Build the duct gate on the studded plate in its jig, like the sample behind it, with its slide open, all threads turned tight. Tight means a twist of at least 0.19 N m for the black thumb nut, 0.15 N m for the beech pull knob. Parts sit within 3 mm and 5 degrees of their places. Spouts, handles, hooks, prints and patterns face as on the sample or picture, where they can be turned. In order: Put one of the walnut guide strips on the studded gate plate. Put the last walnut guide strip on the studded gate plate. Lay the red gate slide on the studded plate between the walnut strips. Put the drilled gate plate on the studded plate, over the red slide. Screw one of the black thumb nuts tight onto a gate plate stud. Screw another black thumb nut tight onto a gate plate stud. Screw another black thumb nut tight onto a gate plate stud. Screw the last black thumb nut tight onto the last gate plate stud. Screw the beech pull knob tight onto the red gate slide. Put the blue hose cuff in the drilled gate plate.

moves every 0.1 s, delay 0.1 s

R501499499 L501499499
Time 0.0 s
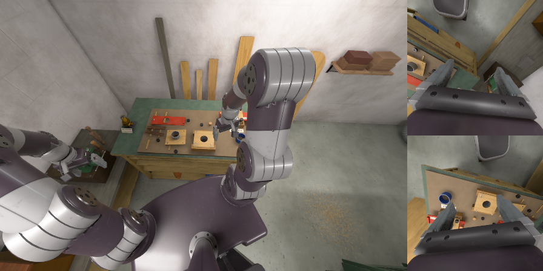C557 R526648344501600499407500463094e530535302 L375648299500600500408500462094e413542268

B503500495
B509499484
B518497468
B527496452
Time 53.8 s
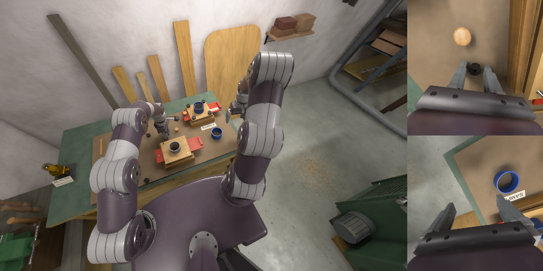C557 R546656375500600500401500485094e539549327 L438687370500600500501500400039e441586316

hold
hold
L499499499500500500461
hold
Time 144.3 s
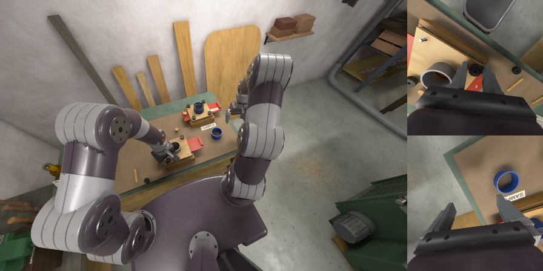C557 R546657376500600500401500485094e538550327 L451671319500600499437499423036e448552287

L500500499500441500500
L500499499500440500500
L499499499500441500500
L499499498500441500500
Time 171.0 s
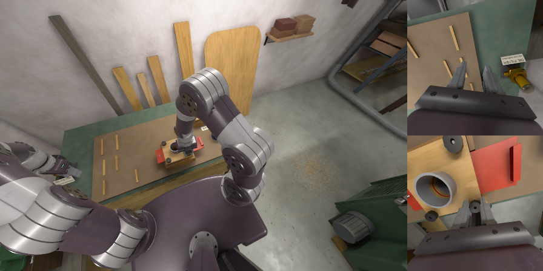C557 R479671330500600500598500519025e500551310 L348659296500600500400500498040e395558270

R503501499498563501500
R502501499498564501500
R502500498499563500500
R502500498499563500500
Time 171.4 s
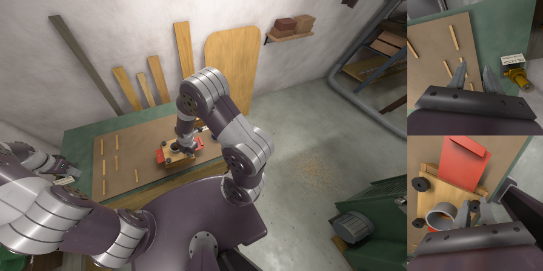C557 R480671330500600500577500437025e500550310 L348659296500600500400500498040e395558270

R501500498498564501500
R501500498499563502500
R501500498499563501500
R501500498499562501500
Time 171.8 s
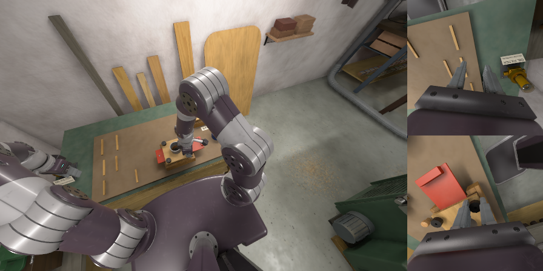C557 R480672330500600500497500400025e500550310 L348659296500600500400500498040e395558270

R500500498499563501500
R500500498499562501500
R500500499499563501500
R500500499499563501500
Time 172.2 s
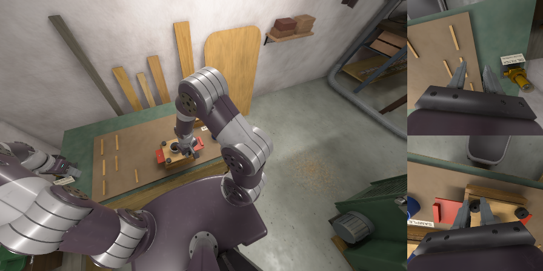C557 R480672329500600500421500439025e499550310 L348659296500600500400500498040e395558270

R500500499499562501500
R500500499499563502500
R500500499499563502500
R500500500499562501500
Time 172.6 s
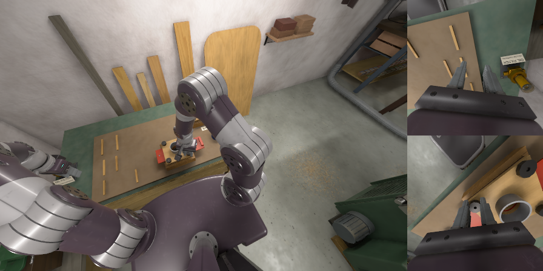C557 R480672329500600500403500525025e499550310 L348659296500600500400500498040e395558270

R500500500499562501500
R500500500499563501500
R500500500499563502500
R501500500499562502500
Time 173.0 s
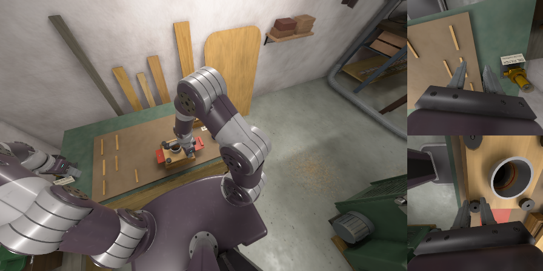C557 R479672330501600500459501591025e499550311 L348659296500600500400500498040e395558270

R501500500500559501500
R501500500500552501500
R501500500500532501500
R501500499500513501500
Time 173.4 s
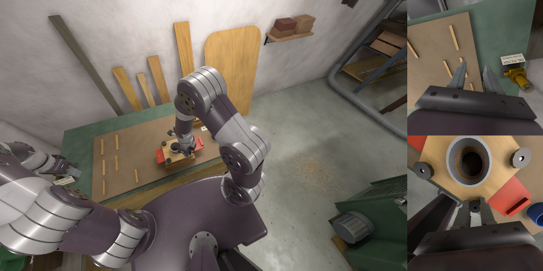C557 R479672330500600500540500592025e499550311 L348659296500600500400500498040e395558270

hold
hold
R501500499500482501511
R501500499500464501500
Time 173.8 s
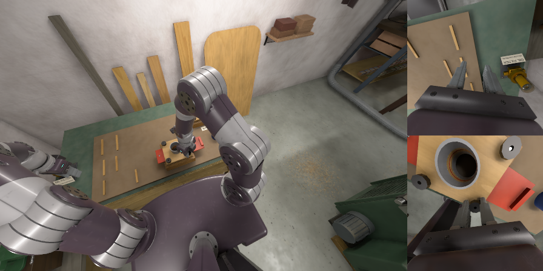C557 R479672330500600500550500586025e499550311 L348659296500600500400500498040e395558270

R501499499500451501500
R501499500501445501500
R502499500501441501500
R502499499501440501500
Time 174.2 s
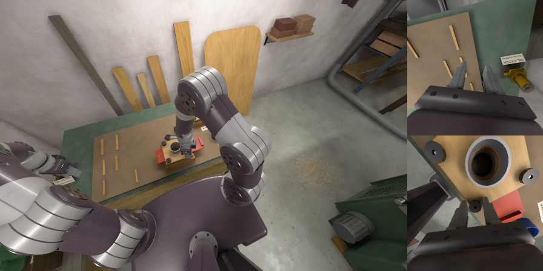C557 R479672330500600499490501599036e499550311 L348659296500600500400500498040e395558270

R502499499501440500500
R501500499501440500500
R501500499500440500500
R501499499500440500500
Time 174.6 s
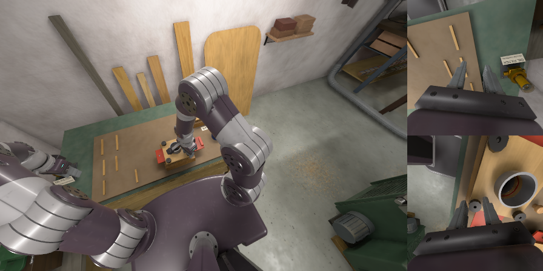C557 R479672330499600500418500557036e499550311 L348659296500600500400500498040e395558270

R502499500501440500500
R502499500501440501500
R501499499501440501500
R501499499501441500500
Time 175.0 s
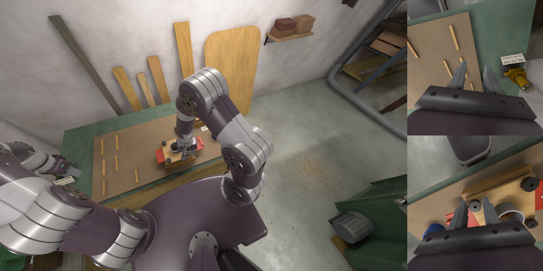C557 R479672330499600500403499474036e500550310 L348659296500600500400500498040e395558270

R501500500501440500500
R501500500501440500500
R501500499501441500500
R501499499501440500500
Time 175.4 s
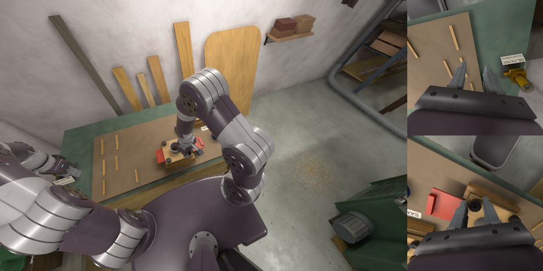C557 R479672330499600500456499410036e500551310 L348659296500600500400500498040e395558270

R502499500501440500500
R502499500501440500500
R501499500501440500500
R501499499501440500500
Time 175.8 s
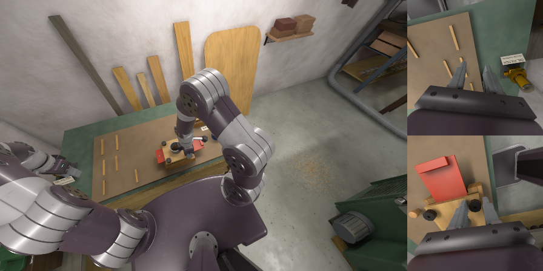C557 R480672330499600500540500408036e500551310 L348659296500600500400500498040e395558270

R501499499501440500500
R501500499500440501500
R501500500500440501500
R502499500501442500500
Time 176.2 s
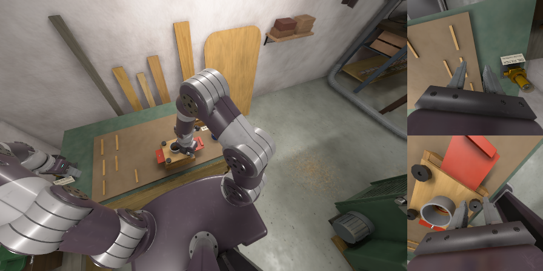C557 R479672330499600499596500471036e500551310 L348659296500600500400500498040e395558270

R502499499501447500500
R501499499501457500500
R501500499500475501500
R501500500500491501500
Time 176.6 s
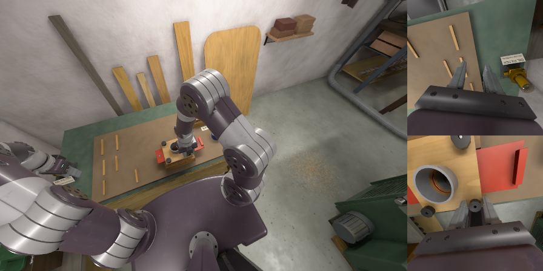C557 R479672330500600500590500544036e500551310 L348659296500600500400500498040e395558270

R502499500500499500500
R501499500
hold
R501500499500503500464
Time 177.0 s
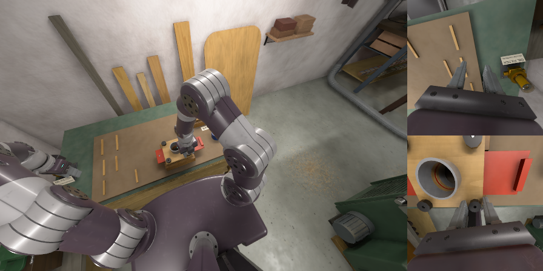C557 R479672330499600499586501552036e500551310 L348659296500600500400500498040e395558270

R501499499500517500500
R502499499500533500500
R501499499500547500500
R501499499499555500500
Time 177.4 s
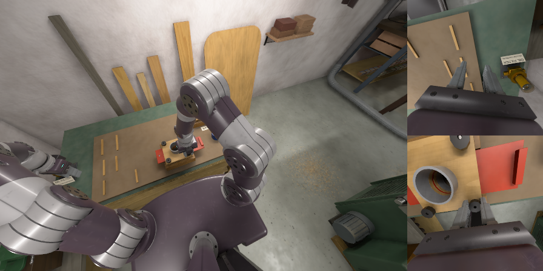C557 R479672330499600500595501530026e500551309 L348659296500600500400500498040e395558270

R501499499499559500500
R502499499499560500500
R502499499499560500500
R501499499499560500500
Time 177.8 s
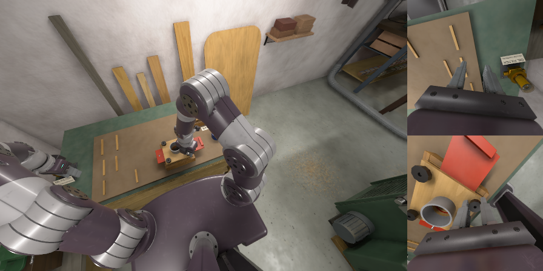C557 R479672330499600500587501451026e500551310 L348659296500600500400500498040e395558270

R501499499498560501500
R501499499498560501500
R501499499498560501500
R501499499498560500500
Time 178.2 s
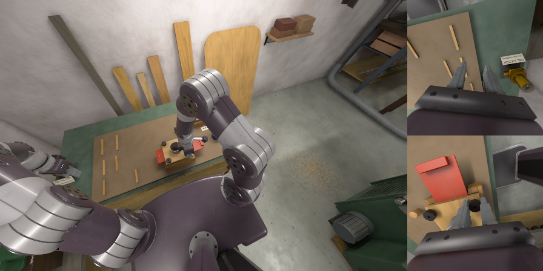C557 R479672330499600500520500402026e500551310 L348659296500600500400500498040e395558270

R501499499498560500500
R501500499498560501500
R501500499498560501500
R501499499498560501500
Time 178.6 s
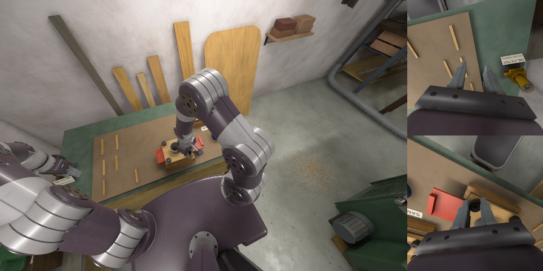C557 R479672330500600501438500421026e500551310 L348659296500600500400500498040e395558270

R501499499498560501500
R501499499498560501500
R501499499498560501500
R501500499499560501500
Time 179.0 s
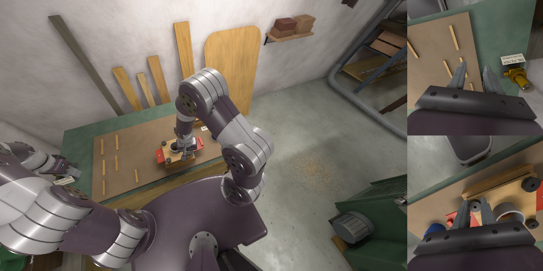C557 R480672330500600500400500496026e499551310 L348659296500600500400500498040e395558270

R501499499499559501500
R501499499499560501500
R501499499499560501500
R500499499500560501500
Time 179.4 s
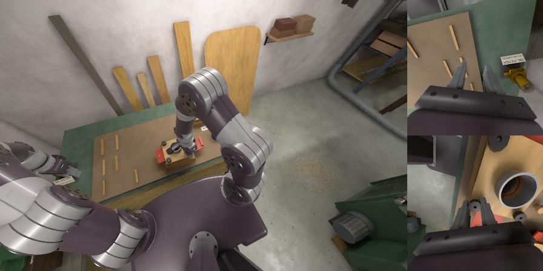C557 R480672330500600499432501573026e499551310 L348659296500600500400500498040e395558270

R501499499500559501500
R501499499500559501500
R501499499500553501500
R501499499500543501500
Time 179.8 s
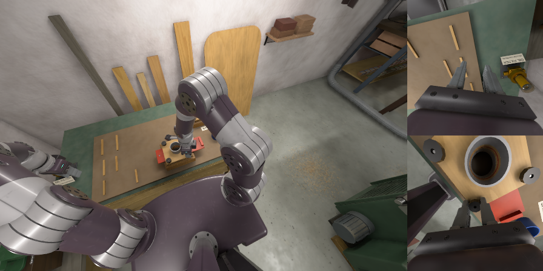C557 R480672330500600499511501599026e499551311 L348659296500600500400500498040e396557270

R501499499500526501500
hold
hold
hold
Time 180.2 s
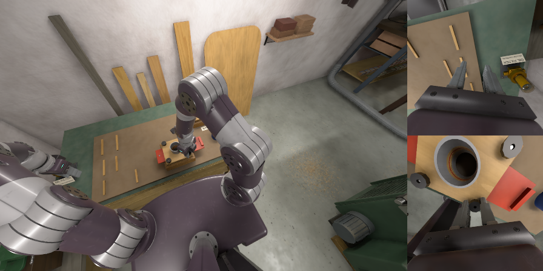C557 R480672330500600499550501587026e499551311 L348659296500600500400500498040e395557270

R501499499500483501510
R501499499501465501500
R501499500501451501500
R501499500501445501500
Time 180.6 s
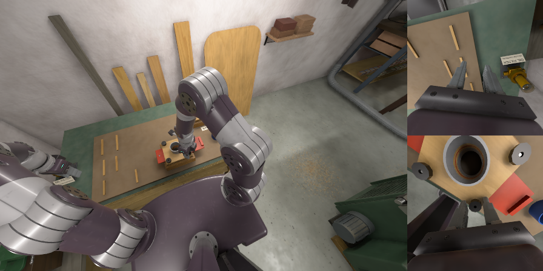C557 R480672330500600500528501596036e499550311 L348659296500600500400500498040e395557270

R501499500500442500500
R501500499501440500500
R501500499501440500500
R501499499500441501500
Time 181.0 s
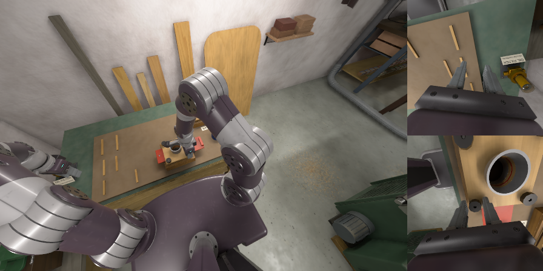C557 R479672330500600500449500586036e499551310 L348659296500600500400500498040e395558270

R501499500500440500500
R501499500501440500500
R501499499501440500500
R501499499501440501500
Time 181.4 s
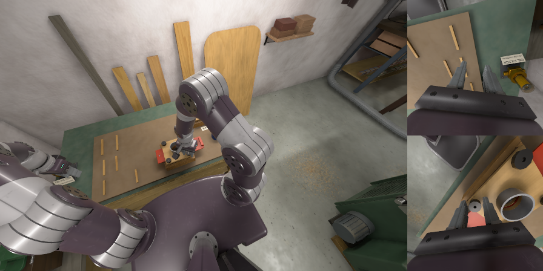C557 R479672330500600500402500517036e499551310 L348659296500600500400500498040e395558270

R502500500500441500500
R502500500501440500500
R501500500501440500500
R501499499501440500500
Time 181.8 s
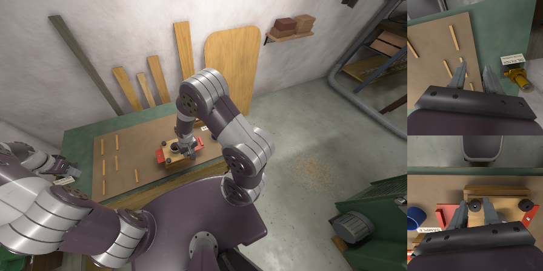C557 R479672330499600500423499436036e500551310 L348659296500600500400500498040e395558270

R501499499501441500500
R501499499501441500500
R501499500500441500500
R501499500500440500500
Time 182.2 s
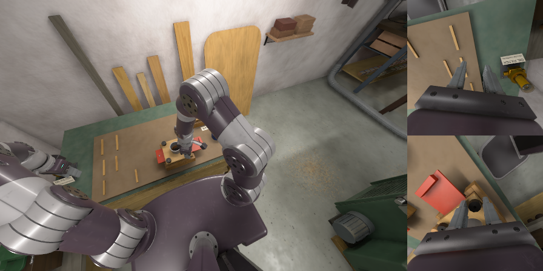C557 R479672330499600500498500400036e500551310 L348659296500600500400500498040e395558270

R502500500501440501500
R502500499501440501500
R502499499501440500500
R501499499501440500500
